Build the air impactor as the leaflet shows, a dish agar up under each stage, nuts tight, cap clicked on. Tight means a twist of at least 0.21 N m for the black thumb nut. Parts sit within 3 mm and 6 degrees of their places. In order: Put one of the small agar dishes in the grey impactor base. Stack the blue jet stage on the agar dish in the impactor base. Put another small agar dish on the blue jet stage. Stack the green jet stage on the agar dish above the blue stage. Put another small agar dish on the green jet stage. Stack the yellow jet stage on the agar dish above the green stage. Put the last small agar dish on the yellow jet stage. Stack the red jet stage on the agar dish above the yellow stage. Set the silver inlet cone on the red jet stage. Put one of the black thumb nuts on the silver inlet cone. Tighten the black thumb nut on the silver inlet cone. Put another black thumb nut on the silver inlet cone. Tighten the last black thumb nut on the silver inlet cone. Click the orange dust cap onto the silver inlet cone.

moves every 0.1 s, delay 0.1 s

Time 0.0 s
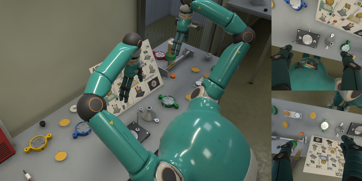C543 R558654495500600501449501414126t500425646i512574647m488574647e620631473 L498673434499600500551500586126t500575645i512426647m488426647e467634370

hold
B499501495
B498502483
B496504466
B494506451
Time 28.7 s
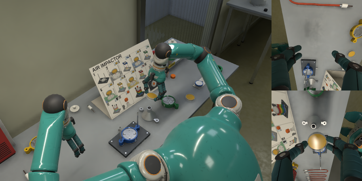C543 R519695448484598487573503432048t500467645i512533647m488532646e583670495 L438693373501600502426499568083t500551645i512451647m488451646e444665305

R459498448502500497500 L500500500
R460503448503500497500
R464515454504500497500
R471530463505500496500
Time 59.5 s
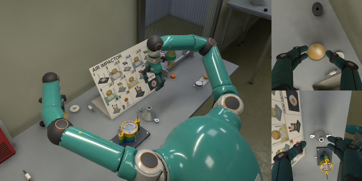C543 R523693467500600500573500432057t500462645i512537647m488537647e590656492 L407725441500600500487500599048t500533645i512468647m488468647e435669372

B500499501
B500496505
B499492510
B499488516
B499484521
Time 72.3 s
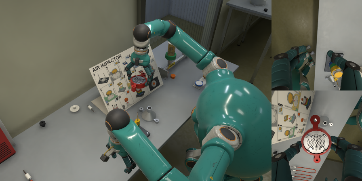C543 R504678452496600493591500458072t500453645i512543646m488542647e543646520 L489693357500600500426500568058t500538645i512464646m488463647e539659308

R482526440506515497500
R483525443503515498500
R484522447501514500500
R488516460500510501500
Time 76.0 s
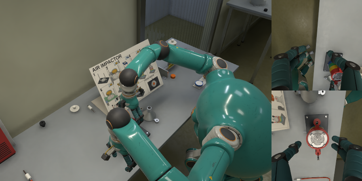C543 R494699420500600500574500433083t500449646i512549646m488549647e530654483 L490694360500600500423500564058t500538645i512464646m488463647e539659309

R511467554e513481548 L516501553500476500500t500497500i500503500m500503500
R512472560 L519502561500473500500t500498500i500502500m500502500e477485527
R512474561 L520501564500471499500t500499500i500501500m500501500e476482533
R512473561499500501500 L520501564500470499500t500494499i500504499m500505499e475482538
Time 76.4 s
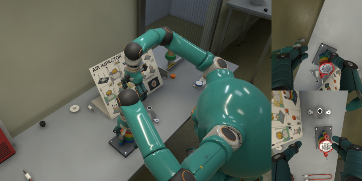C543 R499684443499600499574500433082t500449645i512549646m488549647e536646501 L497694383499600500406500533046t500532645i512469647m488469647e531654317

R513473560496500502500 L521502564500470500500t500497500i500503500m500504500e476482543
R513472560495500504500 L521501564500470500500t500499500i500501500m500501500e479481547
R513473561494500505500 L520502564500470500500t500497500i500503500m500503500e482481551
R513475562494500506500 L519501563501470500500t500498500i500503500e487481555
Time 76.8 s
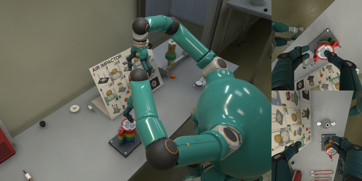C543 R504672469494600493574500433083t500449645i512549646m488549647e547644525 L506695411500600499401499489039t500528645i512472646m488473647e520646336

R513481563495500507500 L520503563501471500500t500498500i500502500e491483557
R513488564497500507500 L520508562501471500500t500495499i500504499m500505499e495486558
R514493565499500506500 L518516559501472500500t500500501i500501500m500501500
R514497565500500506500 L514530547500478500500t500501500m500499500
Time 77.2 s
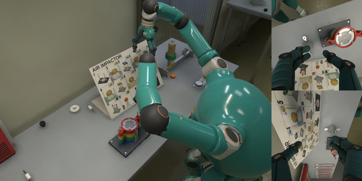C543 R510665497484598486574503433083t500449645i512549646m488549647e564647545 L514697438500600499414499448031t500524645i512476646m488477646e516638361

R513499565501500507500 L510541534500484500500
R513499565502501507500 L507538521501489500500t500501500
R513498564503501508500 L504526512501494500500
R514498564505501508500 L501513505501497500500
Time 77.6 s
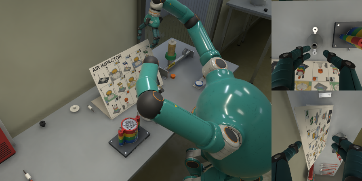C543 R517664529472595488573513432083t500449645i512549646m488549647e586655559 L519713452500600499428499430034t500526645i512475646m488475646e513641380

R514499564507502506500
R513501564509502502500 L500500500
R512507563509501497500
R510523557507501492500
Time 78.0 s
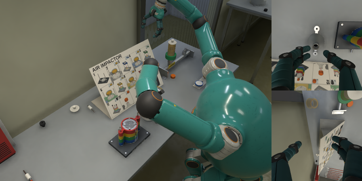C543 R523665558469595499571523433083t500449645i512549646m488549647e597659562 L519714453500600500429500430034t500526645i512475646m488475646e513642380

R508540549504501488500
R506551538502500486500
R504553528500500486500
R502544515498501487500e493504501
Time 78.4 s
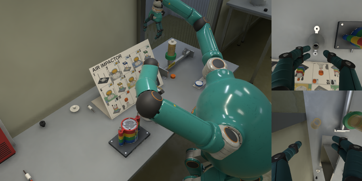C543 R526682574485599502574513434083t500449645i512549646m488549647e598662563 L519714453500600500429500430034t500526645i512475646m488475646e513642380

R499531503498500488500e488500499
R499515498499500492500
hold
hold
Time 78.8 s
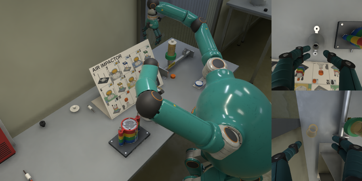C543 R527693576500600500574500433083t500449645i512549646m488549647e595663563 L518714453500600500429500430034t500526645i512475646m488475646e513642380

hold
L501506500
L502512500500501500500
L502517500
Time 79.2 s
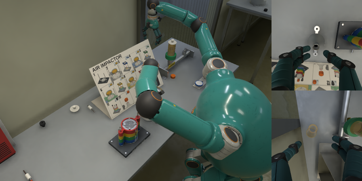C543 R527693576500600500574500433083t500449645i512549646m488549647e595663563 L519716453500600500429500430034t500526645i512475646m488475646e513642380

L501519500
L500517500
L500513500t500496500i500503500m500504500
L500508500t500495500i500504500
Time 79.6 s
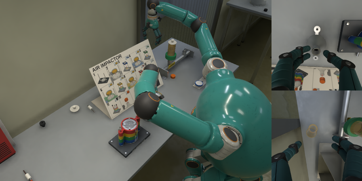C543 R527693576500600500574500433083t500449645i512549646m488549647e595663563 L519723453500600500428500430034t500526645i512475646m488475646e511645382

L500504499t500495500i500504500m500504500
Lt500495500i500504500m500504500
Lt500495500i500504500m500504500
Lt500495500i500504500m500504500
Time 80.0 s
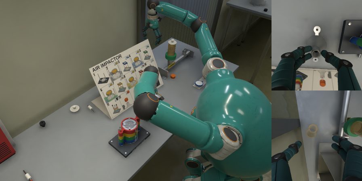C543 R527693576500600500574500433083t500449645i512549646m488549647e595663563 L519725453500600500428500430023t500520645i512480646m488480646e511646382

Lt500498500i500504500m500504500
Lt500501500i500499500m500504500
Lt500496498i500502499m500502499
Lt500489496i500506498m500505498
Lt500487495i500508497m500507497
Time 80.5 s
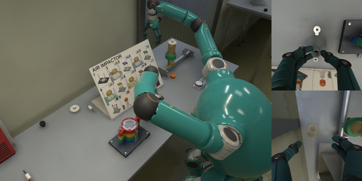C543 R527693576500600500574500433083t500449645i512549646m488549647e595663563 L519725453500600500428500430018t500518645i512482646m488483646e511646382

Lt500489496
Li500509497m500508497
R501501502500499501500
R504504507501495503500 L500499500
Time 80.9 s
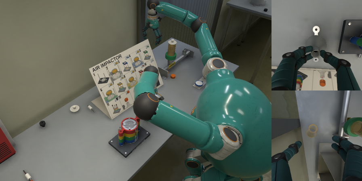C543 R527693576500600500574500433083t500449645i512549646m488549647e595663563 L519725453500600500428500430016t500516645i512482646m488484646e511646382

R510508514501489505500t500504500i500495500m500496500 L500496501
R518514521501479501500t500512500i500488500m500488500 L500487501
R525519526500471497500i500488500 L500477500
R527521528500466496500t500508500i500488500m500488500 L499463498500502500500
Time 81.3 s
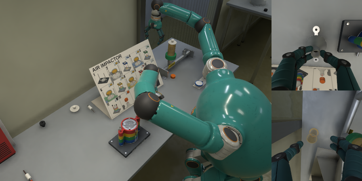C543 R532698583497600501588503452068t500457645i512542646m488542647e601664564 L519721453500600500428500430016t500516645i512482646m488484646e511645382

R528521529500465498500t500508500i500488500m500488500 L498451497500504500500t500489496e512480491
R528520529500465500500t500511500i500489500m500489500 L498442496500505500500t500487495i500510497m500509497
R529520529500465500500t500511500i500495500m500495500 L497440493500508500500t500486494i500512496m500510496
R528520528501465500500t500505500i500496500m500496500 L492446487500516499500t500486494m500511496
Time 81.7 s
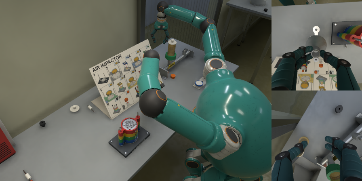C543 R545707596500600499600500502044t500468646i512529647m488529647e609665564 L518699451500600500424500435016t500515645i512482646m488484646e516638378

R528521528501465500500i500498500 L487456480500523499500
R528520528500464500500t500505499i500494499m500493499 L483473475499529500500
R528520528500464500500t500503499i500498499m500498499 L481488472499534501500
R528520528500465500500t500501500i500501500m500501500 L479497470500536500500
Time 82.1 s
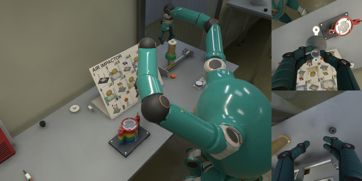C543 R557716608500600499585500553034t500474645i512524646m488524647e616665564 L512684442500600500406500467016t500515645i512482646m488484646e517635370

R527519527501467500500i500502501e506504500 L479499470500536500500
R521515521501474501500 L480500470500535500500
R514510515500481501500 L480500471500535500500e498511476
R508505508500490500500 L479501470500536501500
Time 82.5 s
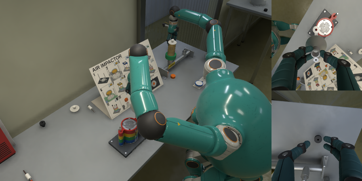C543 R568724618500600499555501583036t500473645i512526647m488526647e618666563 L503683429500600500402500520016t500515645i512482646m488484646e514642359

L480501471500535501500
R500500500 L484500476500530500500
L488499482500523500500
L493499490499513500500
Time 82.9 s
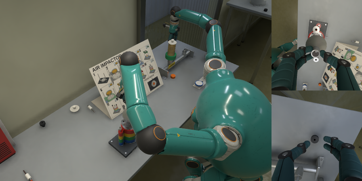C543 R569724620500600499550501586036t500473645i512526647m488526647e618667564 L495683417500600501422500563016t500515645i512482646m488484646e513647350

hold
hold
hold
hold
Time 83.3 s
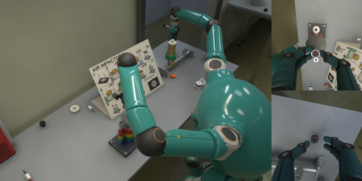C543 R569724620500600499550501586036t500473645i512526647m488526647e618666564 L494683416500600500427500568016t500515645i512482646m488484646e513648348

L500507500500502500500
L499514499500504500500
L499516499501503500500
L499514500
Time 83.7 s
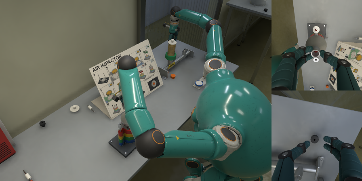C543 R569724620500600499550501586036t500473645i512526647m488526647e618666564 L494687416500600500429500571016t500515645i512482646m488484646e513650348

L500515500
L500516500
L500514500
L500510500
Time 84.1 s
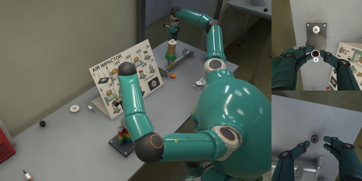C543 R569724620500600499550501586036t500473645i512526647m488526647e618666564 L494694416500600500430500571016t500515645i512482646m488484646e512653346

L500505500
hold
hold
R500509495
R500518490
